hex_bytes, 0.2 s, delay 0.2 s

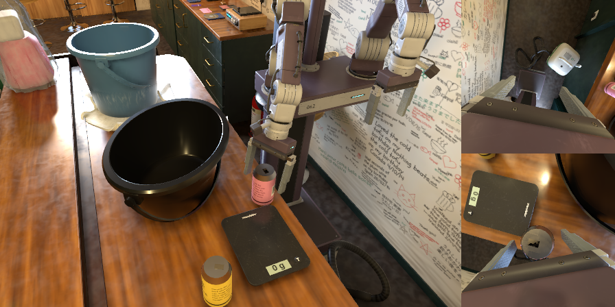R 98 680 716, -17 97 -19, -76 0 65, 110. L 460 548 852, 0 100 0, -93 0 -37, 110. Camera 1734, 0 63 77, 100 0 0

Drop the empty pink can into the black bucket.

8057FA8357F77F17FB6F4800800800800800800000
